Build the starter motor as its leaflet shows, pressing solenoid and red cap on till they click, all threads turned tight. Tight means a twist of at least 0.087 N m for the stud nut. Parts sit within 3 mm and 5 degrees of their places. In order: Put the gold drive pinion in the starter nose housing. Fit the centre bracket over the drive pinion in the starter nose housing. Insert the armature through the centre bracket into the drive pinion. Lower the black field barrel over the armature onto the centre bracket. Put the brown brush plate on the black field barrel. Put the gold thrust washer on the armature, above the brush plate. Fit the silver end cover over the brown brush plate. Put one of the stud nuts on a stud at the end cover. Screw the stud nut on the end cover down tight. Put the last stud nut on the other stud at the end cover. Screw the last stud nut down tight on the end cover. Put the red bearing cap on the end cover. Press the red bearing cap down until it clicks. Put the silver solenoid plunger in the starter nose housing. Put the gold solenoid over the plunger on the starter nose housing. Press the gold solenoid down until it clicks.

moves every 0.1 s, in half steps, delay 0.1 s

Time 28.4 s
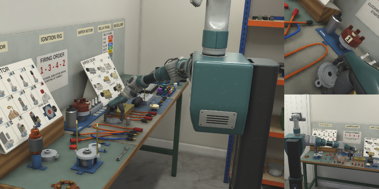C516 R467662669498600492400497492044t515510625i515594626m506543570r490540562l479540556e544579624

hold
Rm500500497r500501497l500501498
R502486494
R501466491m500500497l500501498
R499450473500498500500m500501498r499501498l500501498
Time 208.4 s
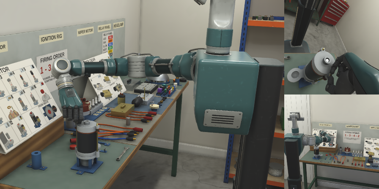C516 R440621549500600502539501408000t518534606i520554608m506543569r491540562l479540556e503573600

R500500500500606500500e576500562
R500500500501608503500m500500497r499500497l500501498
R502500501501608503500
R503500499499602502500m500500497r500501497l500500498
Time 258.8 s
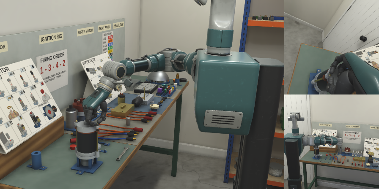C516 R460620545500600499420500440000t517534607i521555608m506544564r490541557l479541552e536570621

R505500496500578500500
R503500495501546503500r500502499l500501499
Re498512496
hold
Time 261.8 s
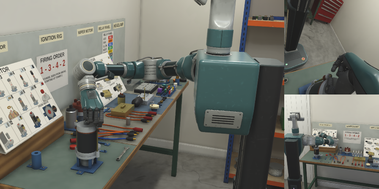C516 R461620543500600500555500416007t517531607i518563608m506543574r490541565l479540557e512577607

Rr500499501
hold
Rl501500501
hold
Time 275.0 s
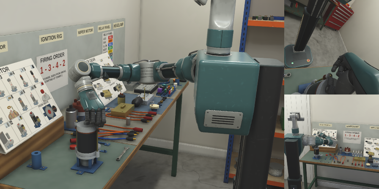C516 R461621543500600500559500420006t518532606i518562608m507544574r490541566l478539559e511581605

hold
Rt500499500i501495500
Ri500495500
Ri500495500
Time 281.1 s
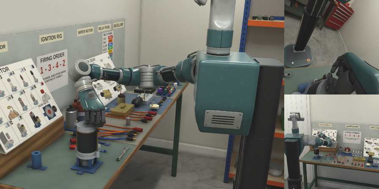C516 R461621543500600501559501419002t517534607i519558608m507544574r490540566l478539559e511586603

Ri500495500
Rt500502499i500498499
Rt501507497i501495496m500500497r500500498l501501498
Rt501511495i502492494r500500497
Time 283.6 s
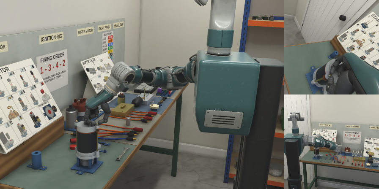C516 R461620545499600499404499473000t517534606i520554608m507545563r489542556l478542551e536589615

R502498497
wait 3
Rt502509495r500501500
R501500496t501504498i500495497
R500500493t500499500i500501500r500499500
Rr500499500
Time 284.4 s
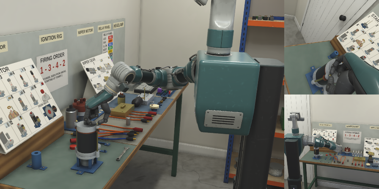C516 R461620545499600499404499473001t517534606i520554608m507545563r490543556l478542551e536589615

Rt500498500i500502500
Rt500497500i500503500
Rt500495500i500504500
Rt501495501i499507500m500499505r500500503l500498504
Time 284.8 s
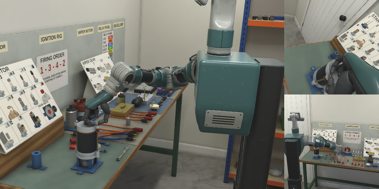C516 R460620544499600499404499473006t517531606i520558608m507545563r490542556l478542551e536590615

Rt500498500i498505500m500499506r500499504l500499503
Rt500502500m500500506r500499507l501498506
Rt500504500m499500506r500499505l501500503
R502498497500496500500t500503500m499500505r500499505l500500503
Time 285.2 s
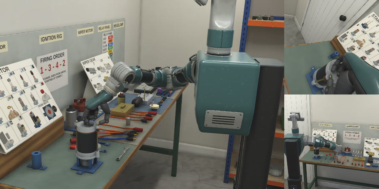C516 R460620545499600499404499473008t517530607i518562608m507544570r490541563l478540556e536589615

R502498497500490500500m500499504r500500502l500500502
R501498496500462500500m500500502r500500502
R501500496500424500500m500500501
R501498496500402500500l501500501
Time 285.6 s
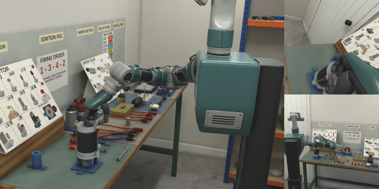C516 R461620544500600500415500447006t517532607i518563608m506544574r490540566l478540558e537587616

R499498494500398500500
R500498493498396499500
R503498492498396499500l500499501
R505498493498396499500
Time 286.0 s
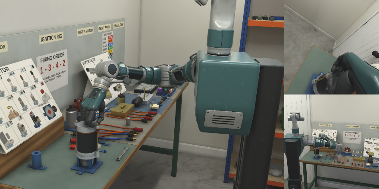C516 R460620544501600500474501404006t517532606i518563608m506544574r490540566l479540559e529588613

R505500493500396500500
R505500493500396500500
R506500495500396500500
R505500496500426500500
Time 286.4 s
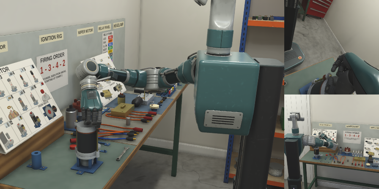C516 R461621543500600501547500412006t517532606i518563608m506544574r490540566l478539560e514590603

R504500498500466500500
hold
hold
hold
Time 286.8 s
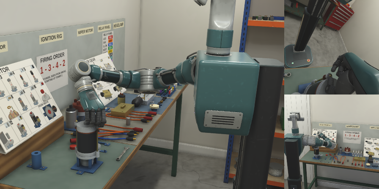C516 R462621543500600500560500420006t517532607i518563608m506544574r490540566l478539560e511590601

hold
Rt500504500i500495500
Rt500505500i500494500
Rt500503500
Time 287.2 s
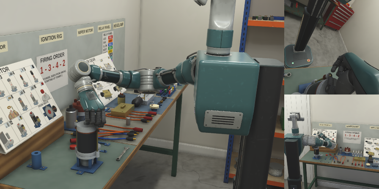C516 R461621543500600501559500419003t517534607i518559609m506544574r490540566l478539560e511590601

Rt500498499i501494499
Rt500499499i500498499
Rt501504497i501495496m500500498r500500498l501500498
Rt501510495i501492494m500500497r500500497
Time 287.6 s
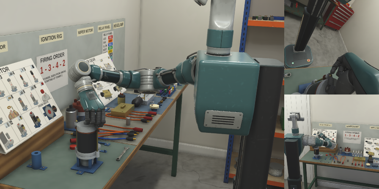C516 R461621543500600501559500419002t517533606i519555607m506544574r490540566l479539559e511590601

Rt501509496m500500497l501500497
R502500497502512501500t501509496i501492496m500500497r500500497l501500497
R501500498502552501500t501510496i502491496m500500497r500500497
R498500499502588501500t501510495i502491495m500500497r500500497l500500498e565498547
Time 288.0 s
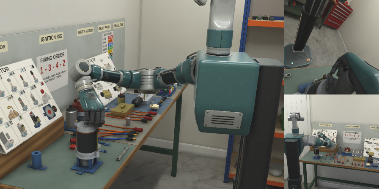C516 R461621543500600501546501411000t518534606i519555607m506544569r490540562l479539556e514590603

R500502500500604500500i502491495m500500497r500500497l500500498
R500502500499608502500
R502502501499608502500m500500497r500501497l500501498
R503502499499606502500
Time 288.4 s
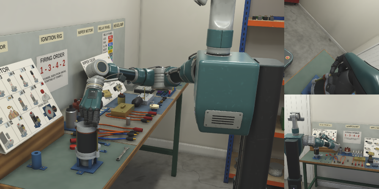C516 R460620544500600500472500404000t518534606i520555607m506544566r490540559l479539553e530588613

R503502499500604500500m500500497l500501498
R504502498502602501500e536506511
R504502498502602501500m500501498r500501499l500501499e519526496
R505500496499596502500
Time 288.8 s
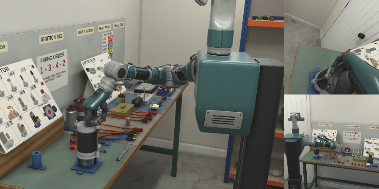C516 R460620545500600500415500448000t517534606i520555607m506544563r490541557l478540551e537589616

R503500495499562502500
R502500494501524503500r499501499l500501500
hold
hold
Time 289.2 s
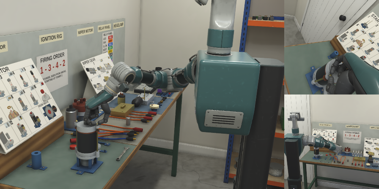C516 R461620545499600499404499473000t517534606i520555607m506545562r490542556l478542551e537591614

Rt501508496i500492496
Rt501503499i500498499
Rt500499500i500501500
Rt500498500i500502500
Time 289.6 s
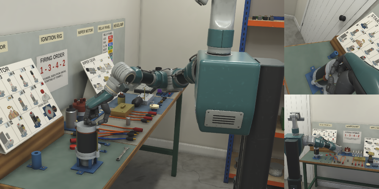C516 R461620545499600499404499473001t517534607i520555608m506545562r489542556l478542551e536591614

Rt500498500i500503500
Rt500497500i500503500
Rt500496500i500504500
hold
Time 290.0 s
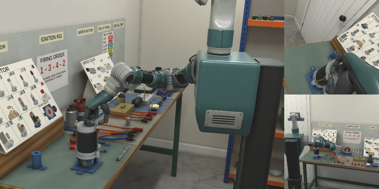C516 R460620545499600499404499473006t517530606i520558608m506545562r489542556l478542551e536591614

Rt501499500i500504500m500499503r500500502l500499502
R502498497500494500500t501502500i499503500m500499507r501497503l500499503
R502496497500484500500i498502500m500499508r501498506l501498505
R501498496501450498500t500502500m500500506r500499504l501499503
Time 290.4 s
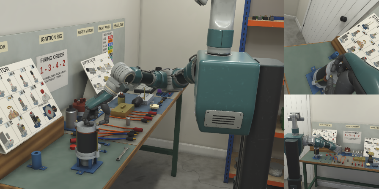C516 R461620544499600499405499468008t518530607i519562608m506543569r490540560l478540554e537591615

R501500496501418498500m500500505r500500503l501498503
R499498494498400499500r500500502l501499503
R499498494498396499500r500500502
R500498493498396499500m500500501r500500502
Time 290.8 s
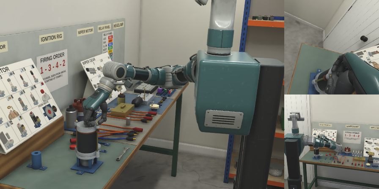C516 R460620544501600500445501417007t518531607i518563608m506543573r490540563l479539558e534588615

R503498492498396499500r500500502l500500501
R506498492499396502500r500500502
R507500493500396500500
R506502495500396500500
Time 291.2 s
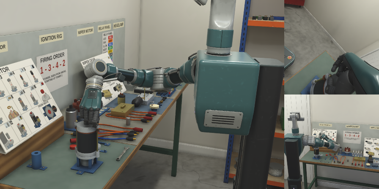C516 R461621543500600501516501401007t518531607i518563608m506543574r490540566l479539559e521590607

R505500496500402500500e429490456
R504500498501436498500
hold
hold
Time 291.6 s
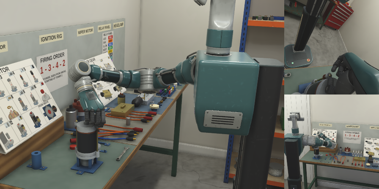C516 R461621543501600501560501420007t518531607i518563608m506543574r490540566l479539559e511589601

hold
hold
R501500496
Rt500505500i500495500
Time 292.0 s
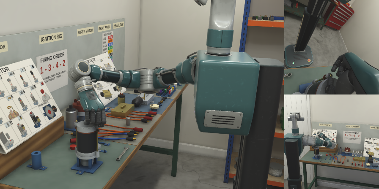C516 R461621543501600501559501419007t518531607i518563608m506543574r490540566l479539559e511589601

hold
Ri500495500
Rt500498499i501495500
Ri500495500
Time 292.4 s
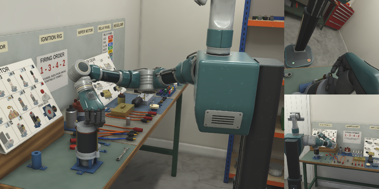C516 R461621543501600501559501419001t517534607i518557608m506543574r490540566l479539559e511589601

Ri500495500
Rt500501499i500499499
Rt501504499i501498498m500500498r500500498l500501499
R500500500499522502500m500500497l500501498
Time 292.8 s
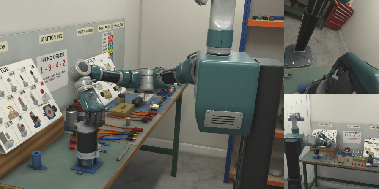C516 R461621543500600501559501419001t517533606i519554607m506543574r490540566l479539559e511589601

R500500500499564502500t500504499i500497498r500500497
R500502500502596501500i501495498m500500497l500500498e571496552
R500502500500606500500t500504498r500501498l501500498
R500502500499608502500t501505498i501494497m500500497r500501498l501501498
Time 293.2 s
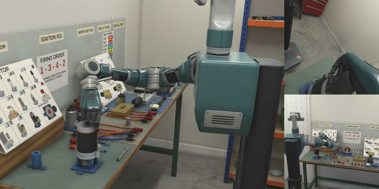C516 R460620543500600501505501400000t517534606i519555608m506543570r490540562l478540556e523588610

R503502499499608502500t501505497i500493496r500501498l500501498
R503502499502606501500
R503502499500602500500t501507497i501492496m500501498r499501498l500500498e550494520
R504502498499602502500e534518504
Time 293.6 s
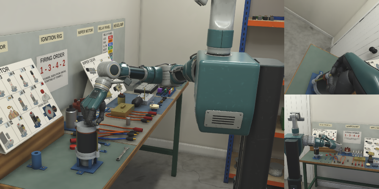C516 R460620545500600500435500424000t517534606i519555608m506544567r490541560l478541554e536586616

R504502498501602503500t502508496i502491495m500501498r500501498
R502502497501588503500
R502502494499550502500t502509495i502490494m500500498r500501498l500501499
hold
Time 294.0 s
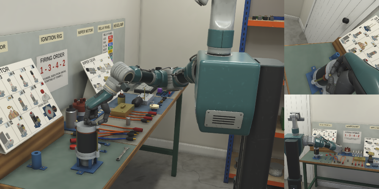C516 R461620545499600499404499472001t517534607i519555608m507545565r490542558l478541553e537591615

R500502493500502500500t502510494m500500498r500501498l500501498
hold
R501500496
hold
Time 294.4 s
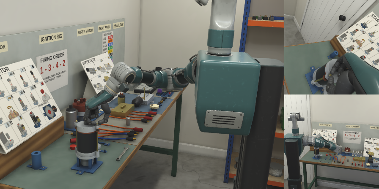C516 R461620545499600499404499473001t517534606i519555608m507545563r490543556l478542551e536591615

hold
hold
Rt501507496i502493496
R500500493t500502499i500498499
R501500491t500499500i500501500
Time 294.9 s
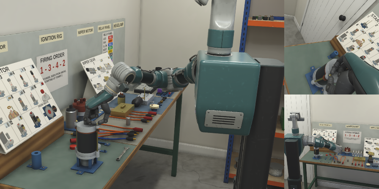C516 R461620545499600499404499473001t518534607i520555608m507545563r490543556l478542551e537591615

Rt500498500
Rt500497500i499503500
Rt501497500i499503500
Rt501496500i499504500
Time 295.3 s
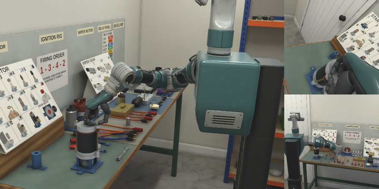C516 R460620545499600499404499473004t517531607i519557608m507545563r490543556l478542551e536591615

R502500497t501496500
R502500497500498500500t500499500i499504500m500499502r500499502l500499501
R502498497500494500500t500502500i500503500m500499506r500498503l500498504
R501498498501480498500t500504500r500499503l500499503
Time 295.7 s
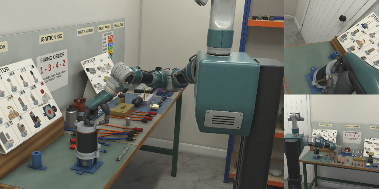C516 R460620544499600498404499472010t518528607i518561608m507544564r490542557l478541552e536591615

R501498496501446498500m500500506r500498507l501499505
R500498493500414500500m500500505
R500498493500400500500m500500504l500500503
R501498496500398500500r500500502l500500502
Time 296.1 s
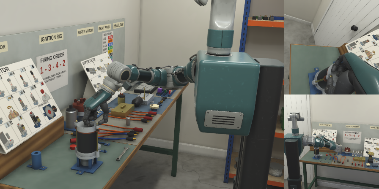C516 R461620544500600500425500434007t518531607i518562608m507543572r490540564l479539557e536588616

R500498493497396501500
R503498492497394501500
R505500493500394500500
R505500493500396500500
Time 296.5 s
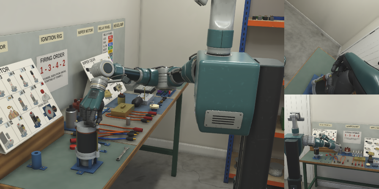C516 R461620543500600500491500400006t518531607i518562608m507543573r490540566l478539559e524590610

R506500495501396498500l500500501
R506500495501406498500
R505500496500442500500
R504500498500478500500
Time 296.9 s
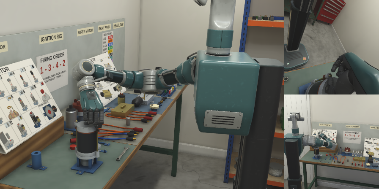C516 R461621542500600500556500417006t518531607i518562608m507543573r490540566l478539559e511590601

Rt499500500
hold
hold
R499500497502506501500
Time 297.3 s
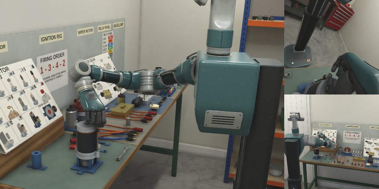C516 R461621543500600500560500420006t517531607i518562608m507543573r490540566l478539559e511590601

R499500497502530501500
R500498500500556500500
R502498501500570500500e552496538
R500500500500570500500
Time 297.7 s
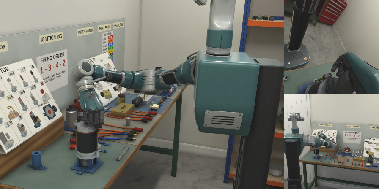C516 R461621543500600501536500407006t517531607i518562608m507543573r490540566l478539559e518590606

R499500497500544500500m500500501
R501500496499516502500
hold
hold
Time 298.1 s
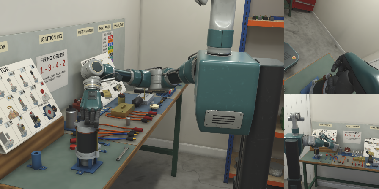C516 R461621543500600500510500400007t517531607i518562608m507543574r490540566l478539559e522590608

Rt501500500
hold
R504498498
R506498499
hold
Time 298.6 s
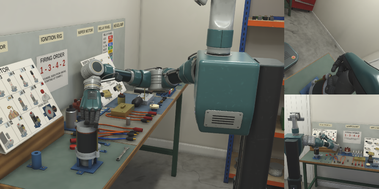C516 R461621543500600500510500401007t518531607i518562608m507543574r490540566l478539559e522590609

hold
hold
Rt499505500i500495500
hold
Rt500502500i501495500
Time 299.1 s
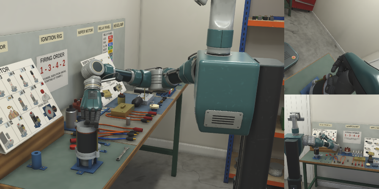C516 R461621543500600500510500401003t517533607i518559608m507543574r490540566l478539559e523590609

Rt500499500i501495500
Rt500498499i500495500
Ri500495499
Rt500503498i500498498
